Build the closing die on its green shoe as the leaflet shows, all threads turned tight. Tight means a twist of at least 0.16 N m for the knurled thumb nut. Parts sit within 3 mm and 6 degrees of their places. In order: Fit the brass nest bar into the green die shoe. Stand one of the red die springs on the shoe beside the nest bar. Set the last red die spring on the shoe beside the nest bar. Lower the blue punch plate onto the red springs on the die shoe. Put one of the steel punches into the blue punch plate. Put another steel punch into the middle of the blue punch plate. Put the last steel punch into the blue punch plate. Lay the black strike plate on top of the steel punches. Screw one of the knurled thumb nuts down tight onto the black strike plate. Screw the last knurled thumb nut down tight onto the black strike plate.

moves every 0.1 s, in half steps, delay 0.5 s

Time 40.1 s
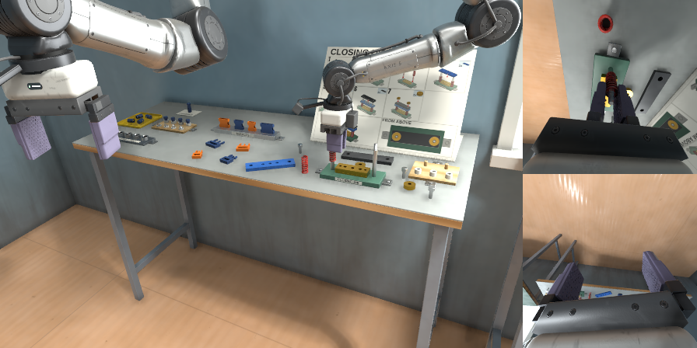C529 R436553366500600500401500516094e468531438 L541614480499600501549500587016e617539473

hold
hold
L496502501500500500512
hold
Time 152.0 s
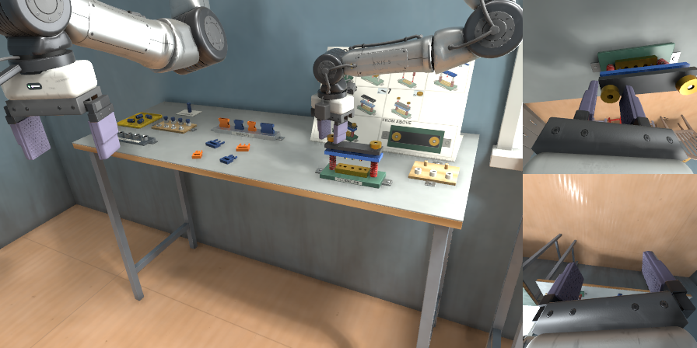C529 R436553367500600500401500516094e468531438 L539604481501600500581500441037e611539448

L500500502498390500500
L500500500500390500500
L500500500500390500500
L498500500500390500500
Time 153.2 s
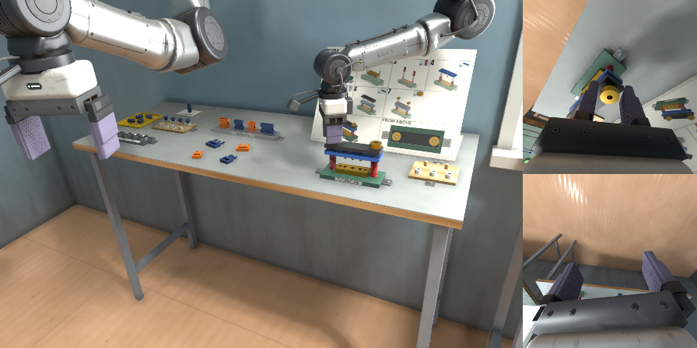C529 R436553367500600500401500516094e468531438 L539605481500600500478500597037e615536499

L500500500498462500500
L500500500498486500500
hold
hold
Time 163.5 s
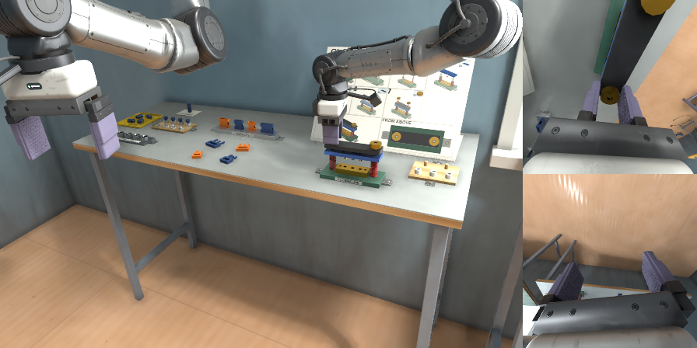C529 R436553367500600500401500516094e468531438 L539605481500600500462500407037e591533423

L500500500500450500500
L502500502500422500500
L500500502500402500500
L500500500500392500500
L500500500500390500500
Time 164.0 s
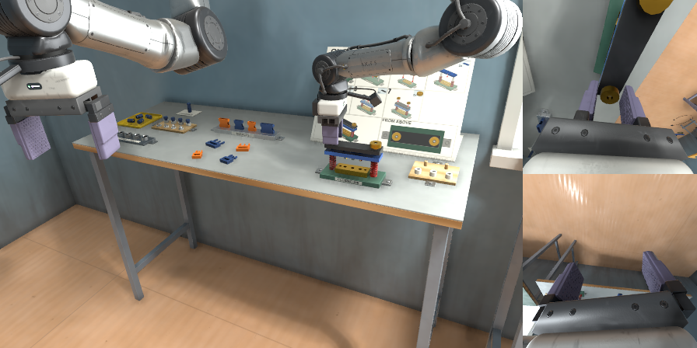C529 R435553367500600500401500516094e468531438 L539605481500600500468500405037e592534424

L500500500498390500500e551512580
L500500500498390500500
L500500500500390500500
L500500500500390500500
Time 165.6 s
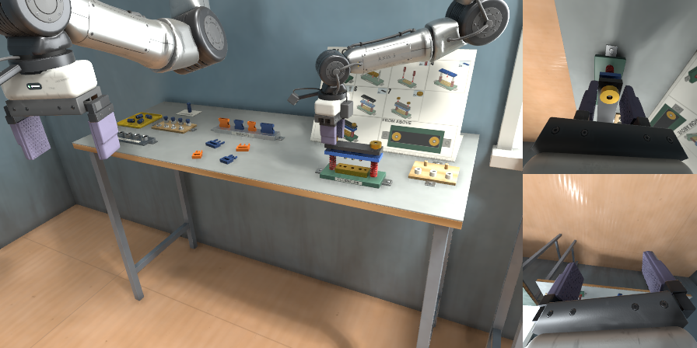C529 R436553367500600500401500516094e468531438 L539605481501600500537500593037e618538486

L500500500500390500500
L500500498500396500464
L500500500500426498500
L500500502500462500500
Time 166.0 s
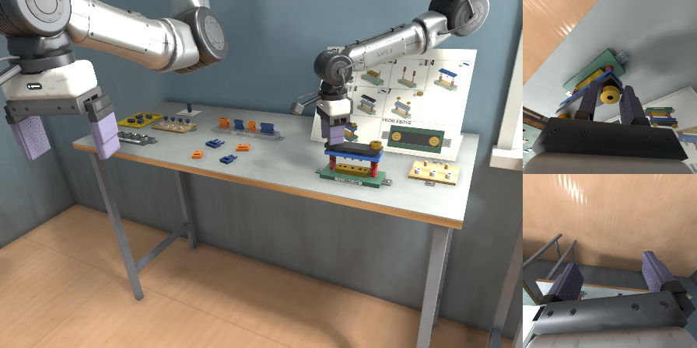C529 R436553367500600500401500516094e468531438 L539605481500600500459500591037e614535504

L500500500498486500500
hold
L500500500
hold
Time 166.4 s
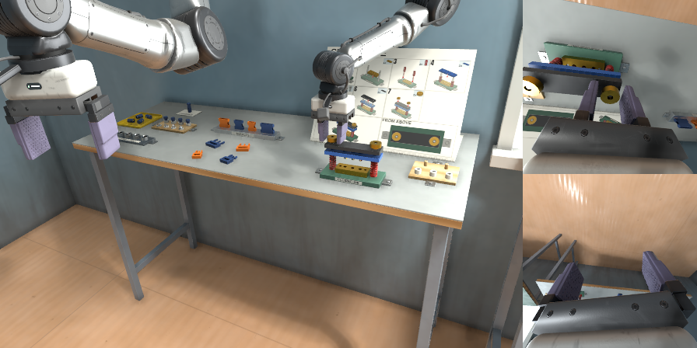C529 R435553367500600500401500516094e468531438 L539605481500600500410500543032e605530520

hold
hold
L500500500500524500500e517510477
L500500500500550500500
L498500500500578500500
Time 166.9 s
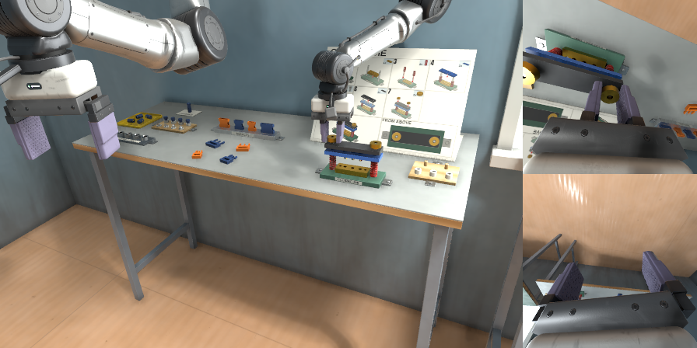C529 R435553367500600500401500516094e468531438 L539605481500600500407500537026e604530521

L498500500500598500500
L498500500500610500500
L498500500500612500500
L498500500500610500500
L498500500500610500500
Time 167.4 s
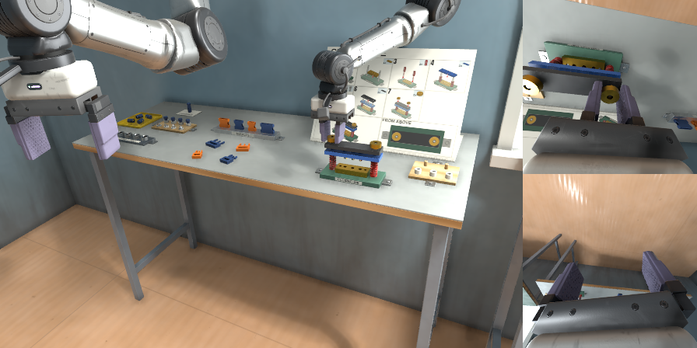C529 R436553367500600500401500516094e468532438 L539605481500600500424500565026e609532513

L498500500500610500500
L498500500500610500500
L498500500500610500500
L498500500500610500500
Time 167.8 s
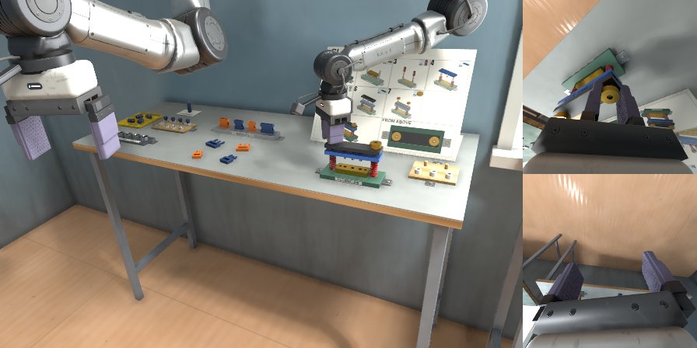C529 R436553367500600500401500516094e468532438 L539605481500600500494500600026e616536496

L498500500500610500500
L500500500500610500500
L500500500500610500500e480500416
L500500502500610500500
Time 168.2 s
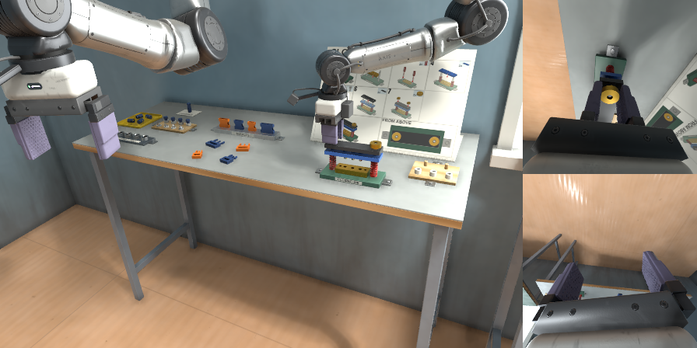C529 R436553367500600500401500516094e468532438 L539605481500600500568500574026e618539479

L500500500500610500500
L500500500500610500500
L500500500500610500500
L500500500500610498500
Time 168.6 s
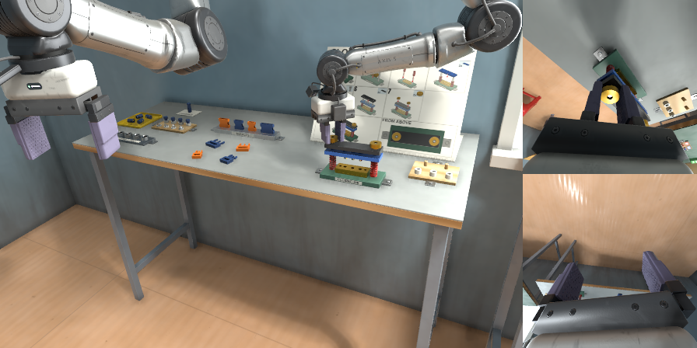C529 R435553367500600500401500516094e468532438 L539605481500600500600500503026e616539462

L500500500500610498500
L500500500500610500500
L500500500500610500500
L500500500500604500510
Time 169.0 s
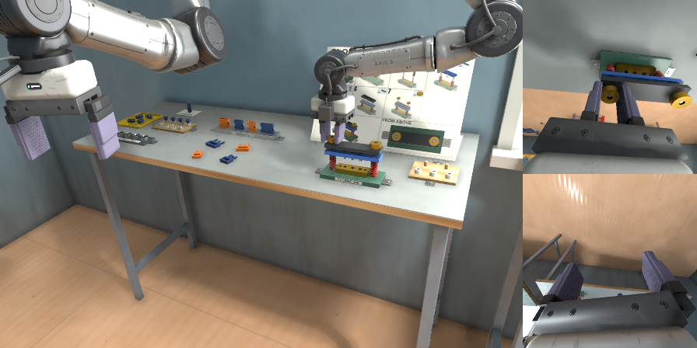C529 R435553367500600500401500516094e468531438 L539605481500600500571500429026e609538445

L500500500500574500500
L500500500500538500500
L500500500500514500500
hold
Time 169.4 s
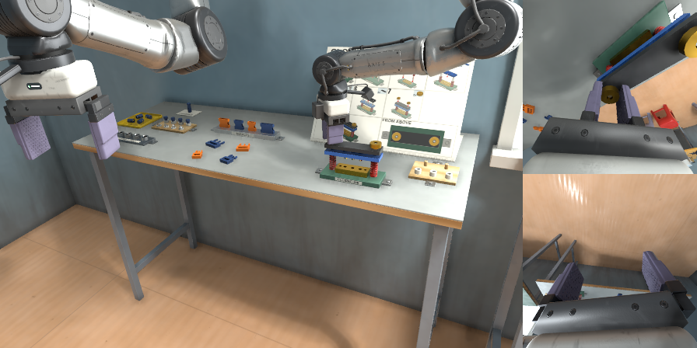C529 R435553367500600500401500516094e468531438 L539605481500600500498500400026e598535430

hold
hold
hold
L498500500500476500500
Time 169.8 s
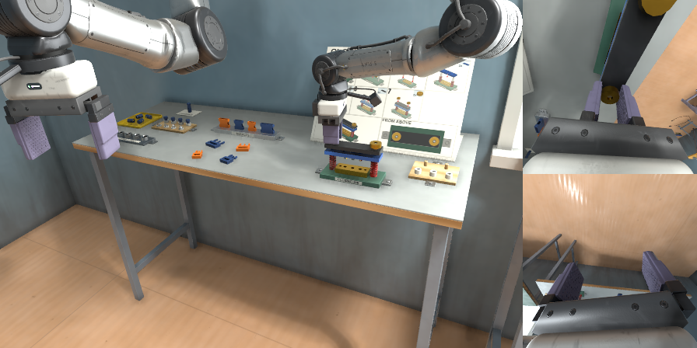C529 R436553367500600500401500516094e468531438 L539605481500600500463500407036e591533423

L498500500500450500500
L502500502500420500500
L502500502500402500500
L502500500500392500500
L500500500500390500500e560514578
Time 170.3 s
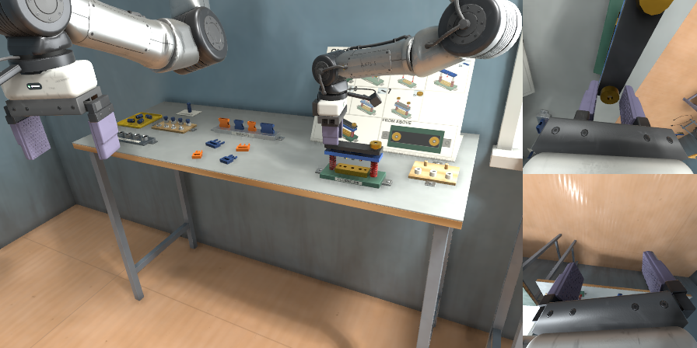C529 R435553367500600500401500516094e468531438 L539605481500600500468500405036e592534424

L500500500500390500500
L500500502498390500500
L500500500498390500500
L500500500498390502500
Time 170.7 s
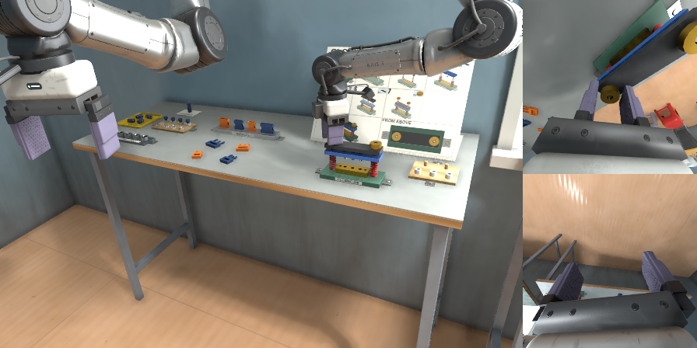C529 R436553367500600500401500516094e468531438 L539605481500600500533500406036e603537436

L500500500498390502500
L500500500500390500500
L500500500500390500500
L500500500500390500500
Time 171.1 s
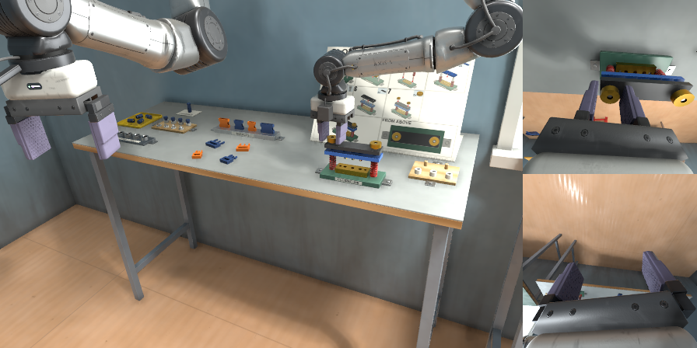C529 R435553367500600500401500516094e468531438 L539605481501600500591500459036e613539453

L500500502498390500500
L498500500498390500500
L498500500500390500500
L500500500500390500500
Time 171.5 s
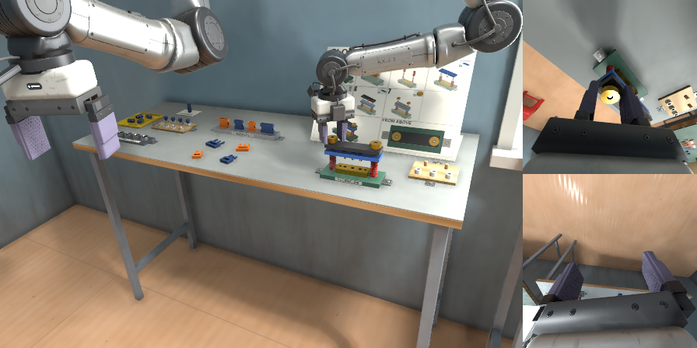C529 R435553367500600500401500516094e468531438 L539605481500600500593500538036e617539469

L500500500498390500500
L500500502498390500500
L498500502500390500500
L498500500500390500500
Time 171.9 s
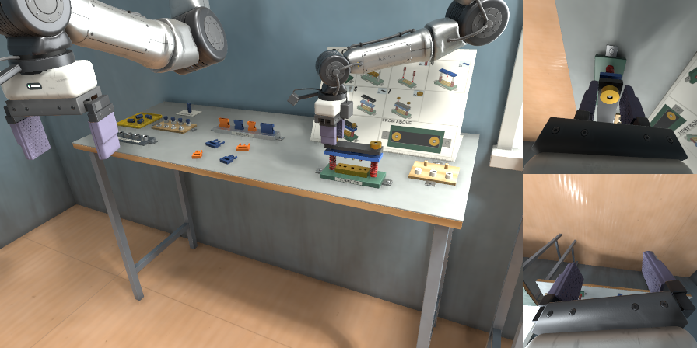C529 R435553367500600500401500516094e468531438 L539605481500600500537499593036e617538486

L500500500498390500500
L500500500498396500464
L500500500500428500500
L500500500500462500500e485492522
